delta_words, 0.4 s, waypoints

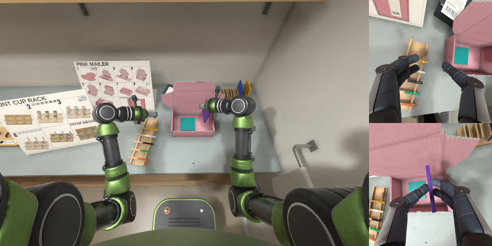R 120 615 477, -10 81 57, 99 12 0, 3, tips 0 -10 145, 12 9 147, -12 10 146. L -182 634 430, 18 86 47, 98 -21 1, 45, tips 0 32 145, 12 -31 146, -12 -30 146. Base. Head 0 58. Camera 800, 0 85 53, 100 0 0

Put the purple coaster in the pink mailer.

R left 109 down 30 away 3 tipleft 8 close 3t500511495i500490496m500492497 L right 0 open 1t500500500i500500500m500500500 B500500500
